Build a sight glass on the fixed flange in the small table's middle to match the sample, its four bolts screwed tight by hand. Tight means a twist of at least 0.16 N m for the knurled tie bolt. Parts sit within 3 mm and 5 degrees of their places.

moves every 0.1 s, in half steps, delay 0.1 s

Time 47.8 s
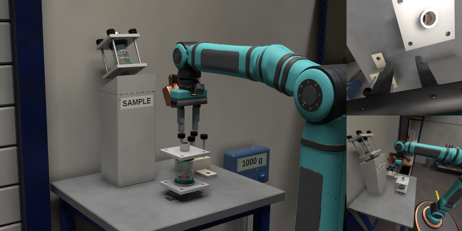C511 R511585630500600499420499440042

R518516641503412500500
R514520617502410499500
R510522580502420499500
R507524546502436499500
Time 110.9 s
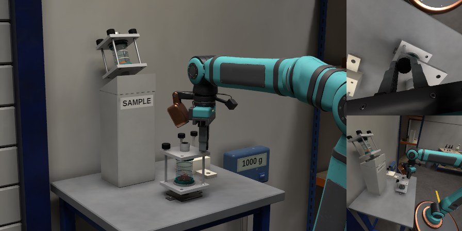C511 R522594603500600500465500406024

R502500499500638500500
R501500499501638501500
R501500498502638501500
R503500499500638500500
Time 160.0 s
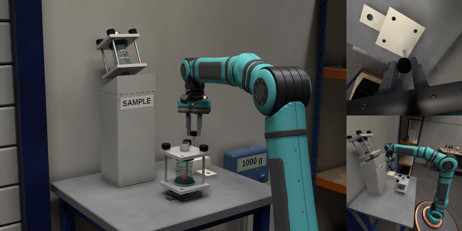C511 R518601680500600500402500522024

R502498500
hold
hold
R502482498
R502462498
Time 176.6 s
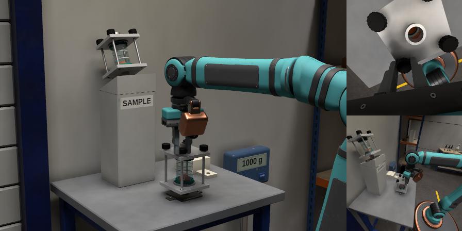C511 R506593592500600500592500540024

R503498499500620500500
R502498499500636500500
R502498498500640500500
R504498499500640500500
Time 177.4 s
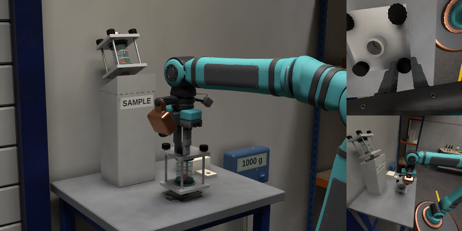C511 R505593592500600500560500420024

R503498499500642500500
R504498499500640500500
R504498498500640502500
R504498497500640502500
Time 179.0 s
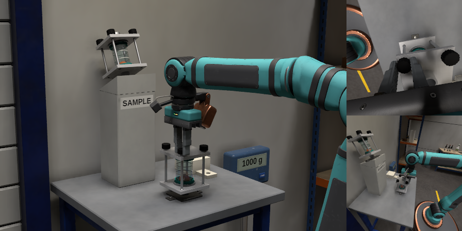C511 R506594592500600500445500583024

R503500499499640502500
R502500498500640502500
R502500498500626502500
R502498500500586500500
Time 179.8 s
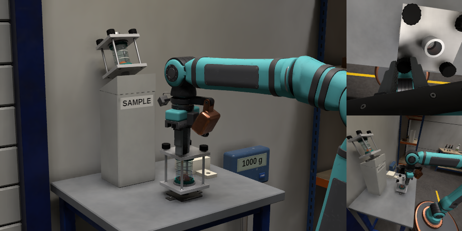C511 R506594592500600500556500583024

R502498499500456500511
R502498499500412500500
R502498499500378500500
R501498497502366499500
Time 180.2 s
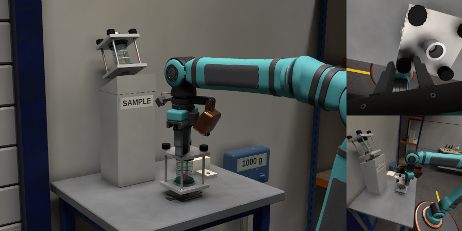C511 R506594592500600500539500592035

R502498498502362500500
R502498498502362500500
R502498498500362500500
R501498498500362500500
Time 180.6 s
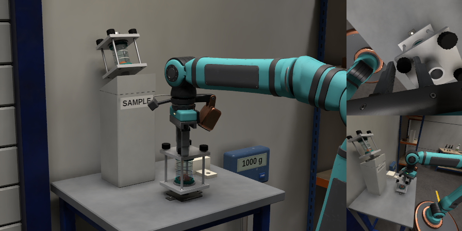C511 R506594592500600500463500593035

R501498498500362500500
R500498497500362500500
R501498497500362500500
R501498497500362500500
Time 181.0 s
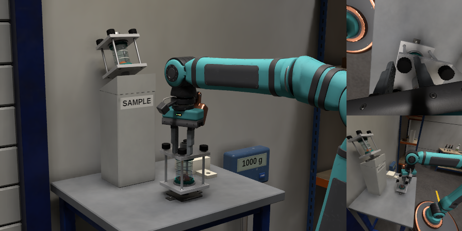C511 R506594592500600500407500538035

R502498498502362500500
R502498498502362500500
R502498498500362500500
R503498499500362500500
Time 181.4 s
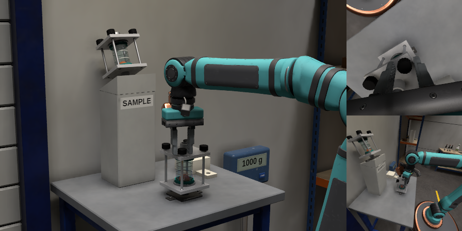C511 R506594592500600500408501460035

R501498498500362500500
R501498499500362500500
R502498499500362500500
R502498499500362500500
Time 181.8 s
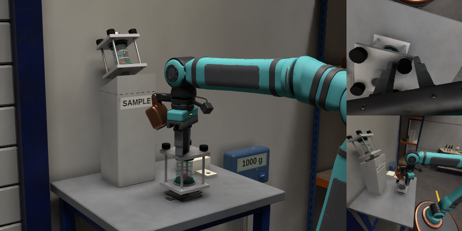C511 R506594592500600500465501406035

R502498498500362500500
R500498498500362500500
R500498498500362500500
R501498498500362500500
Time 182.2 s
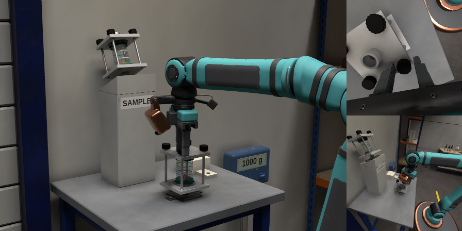C511 R506594592500600501543501410035

R501498498498362499500
R501498499500362497500
R500498500501362497500
R499498498500362500500
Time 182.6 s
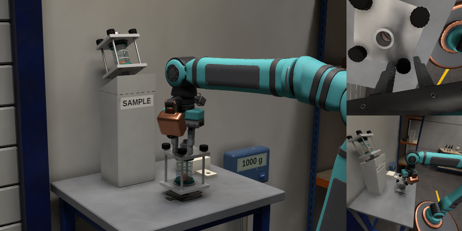C511 R506594592500600500595500468035

R500498498500362500465
R502498498500418500500
R502498499500504500500
R503498499500580500500
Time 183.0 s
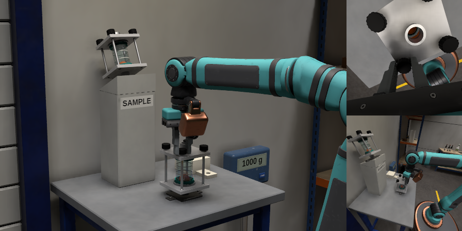C511 R506594592500600500592500540025

R503500499500620500500
R502500499500636500500
R502500498500640500500
R504500498500640500500
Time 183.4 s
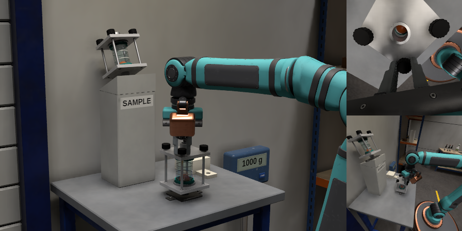C511 R506594592500600500599500487024

R504500499500640500500
R503500498500640500500
R503500497500640500500
R504500498500640500500
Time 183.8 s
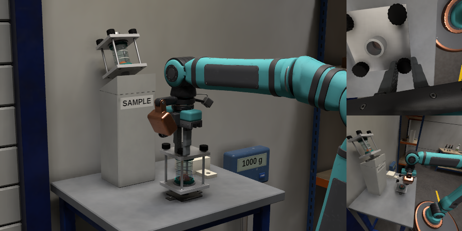C511 R506594592500600500560500420024

R503500499499642502500
R502500499500642502500
R502500498500642502500
R504500497500640500500
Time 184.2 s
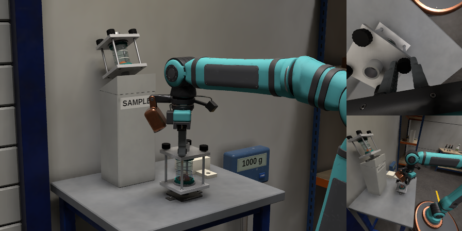C511 R506594592500600500484500401024

R504500499500640500500
R503500498500640500500
R503500497500640500500
R503500500500640500500
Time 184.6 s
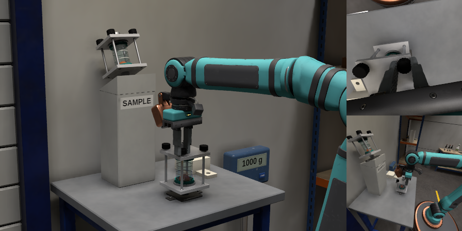C511 R506594592500600500418500442024

R503500499500642500500
R502500498500642500500
R502500498500642500500
R504500499500640502500
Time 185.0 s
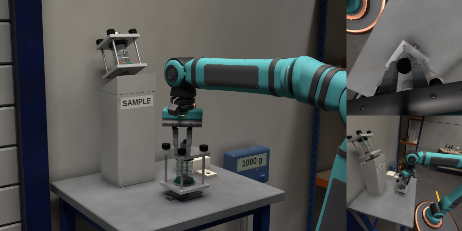C511 R506594592500600500402500518024

R504500498501640502500
R503500498500640500500
R504500499500640500500
R504500498500640500500
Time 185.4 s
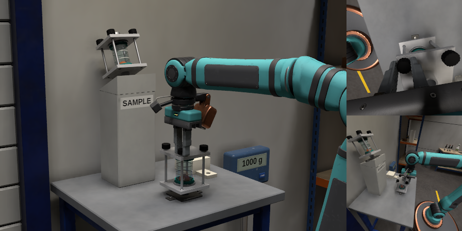C511 R505594592500600500445500583024

R503500499500640500500
R502500498500640500500
R504500498500628500500
R504500499500588500500
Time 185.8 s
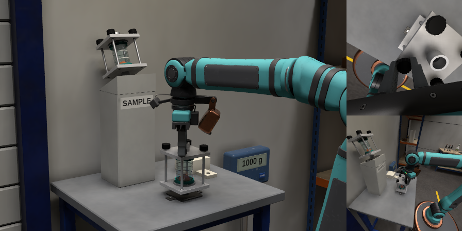C511 R505594592500600500521500598024

hold
hold
hold
hold
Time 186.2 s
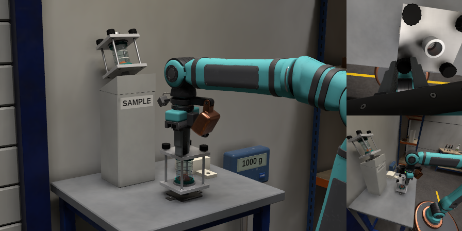C511 R506594592500600500556500583024

R503500498500458500511
R503500498500412500500
R502498499500378500500
R501498497500366500500
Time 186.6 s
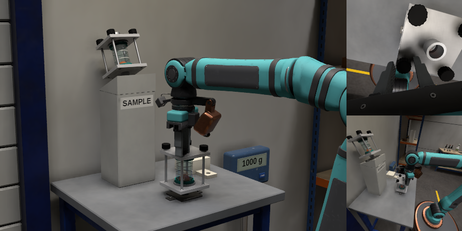C511 R506594592500600500539500592035

R500498498502364500500
R500498498502362500500
R500498498502362500500
R503498499500362500500
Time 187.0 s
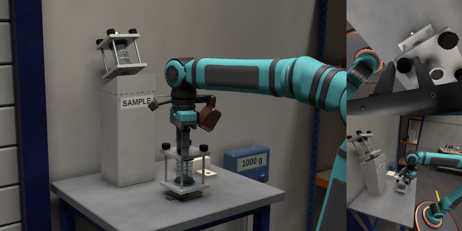C511 R506594592500600500463500593035

R501498498500362500500
R501498499500362500500
R501498497502362499500
R501498497502362499500
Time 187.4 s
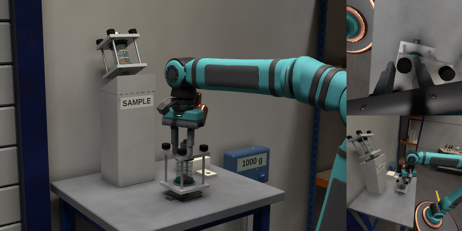C511 R506594592500600500407500538035

R502498498500362500500
R502498498500362500500
R502498498500362500500
R501498498500362500500
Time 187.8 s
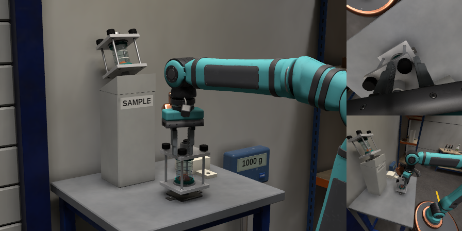C511 R506594592500600500408500460035

R501498498500362500500
R501498499500362500500
R502498499500362500500
R502498499500362500500
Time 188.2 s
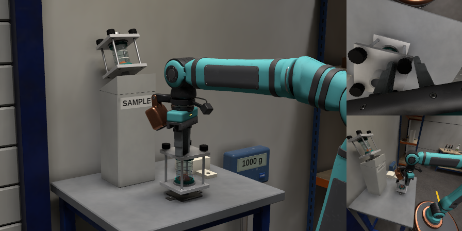C511 R506594592500600500465500406035

R502498498500362500500
R500498498500362500500
R500498498500362500500
R501498498500362500500
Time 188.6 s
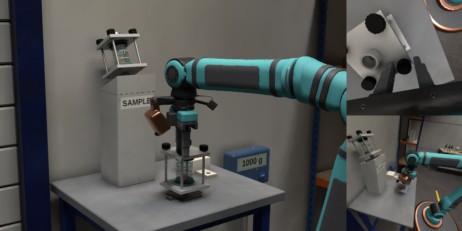C511 R506594592500600500543500410035

R501498498500362500500
R501498499500362500500
R502498499501362497500
R502498499501362497500
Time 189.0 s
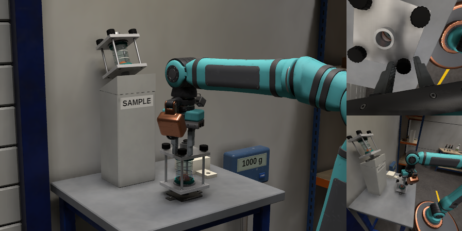C511 R506594592499600500595501468035

R500498498500364498465
R500498498500418500500
R501498498500504500500
R503498499500580500500
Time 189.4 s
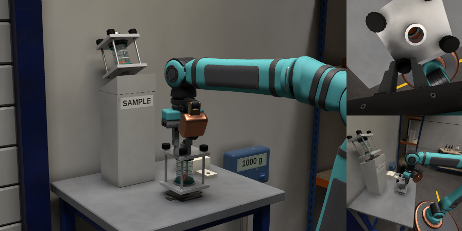C511 R506594592500600500592500539025

R503498499500622500500
R502498499500638500500
R502498498500642500500
R504498499500644500500
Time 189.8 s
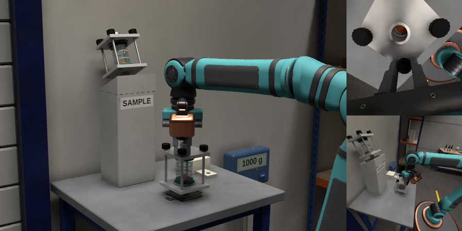C511 R506594592500600500599500486025

R504498499501644502500
R503498498501644502500
R504498499500642500500
R504498498499642502500
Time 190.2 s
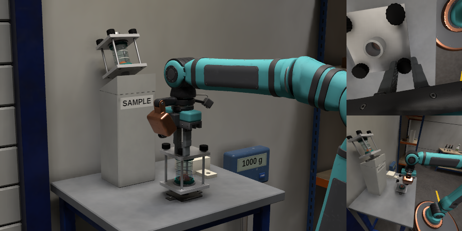C511 R505594592500600500558500419025

R503498499501642503500
R502498498500644502500
R504498498500644500500
R504498499500644500500
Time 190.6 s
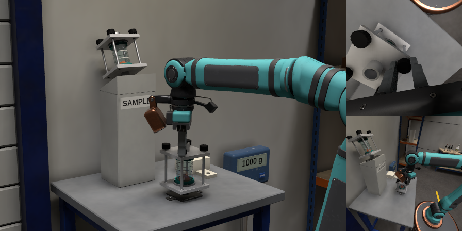C511 R505594592500600500481500402025

R504498498500642500500
R503498498500642500500
R504498499500642500500
R504498498500644500500
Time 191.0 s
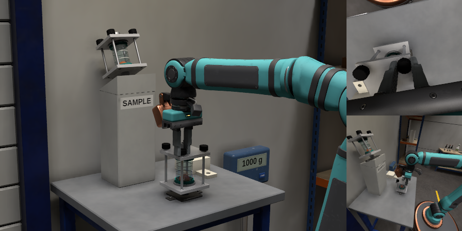C511 R505594592500600500416500446025

R503498499500644500500
R502498498500644500500
R504498498500642500500
R503498497500642500500
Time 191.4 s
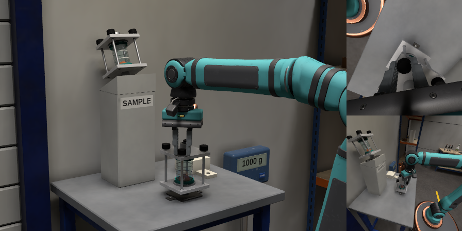C511 R506594592500600500403500525025

R504498498500642500500
R503498498500642500500
R503498497500642500500
R503498499500644500500
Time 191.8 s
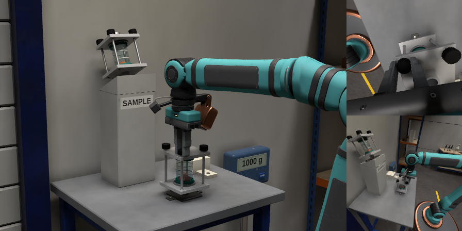C511 R506594592500600500451500587025

R503498499500644500500
R502498498500616500500
R500498498500570500500
hold
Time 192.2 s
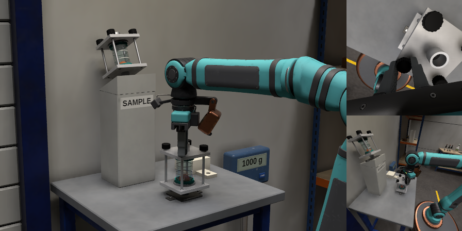C511 R506594592500600500527500596025

hold
hold
hold
R502498499501504502512
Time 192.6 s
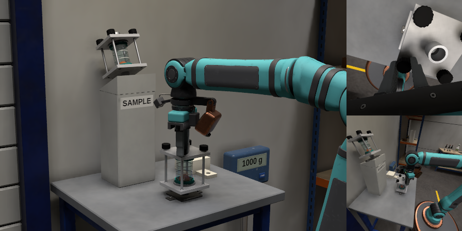C511 R506594591500600500538500592024

hold
hold
R501498497500502500500
hold
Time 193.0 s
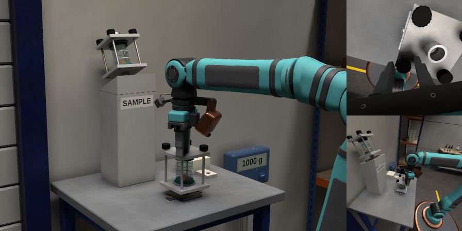C511 R506594592500600500539500592036

hold
R501482497
R501462497
R507434495
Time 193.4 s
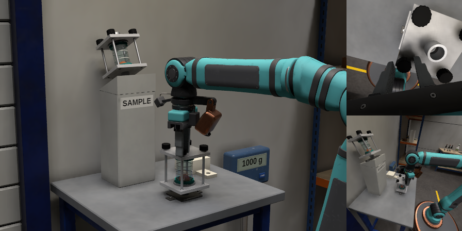C511 R506593592500600500540500592036

R519416488
R548408470
R579410452
R600432439
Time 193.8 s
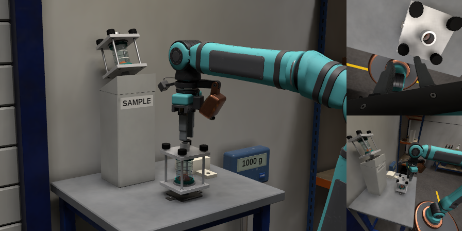C511 R510580589500600500540500592036

R603460437500500500540
R582492449500500500540
R556510464499500498540
R529514481499500498538
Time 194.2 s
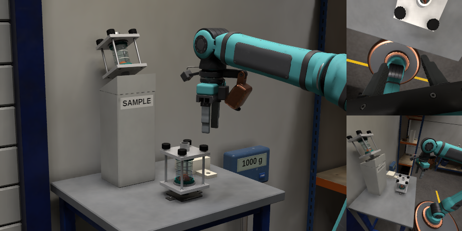C511 R526574580499600500540500592073

hold
hold
hold
hold
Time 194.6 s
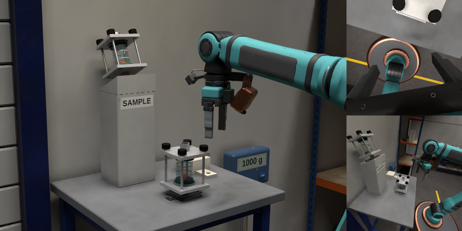C511 R528576578500600500540500592100

hold
hold
hold
hold
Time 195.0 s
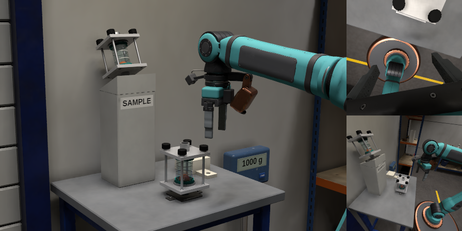C511 R528576578500600500540500592100

hold
hold
hold
hold
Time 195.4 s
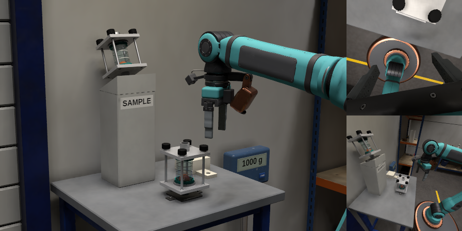C511 R528576578500600500540500592100

done
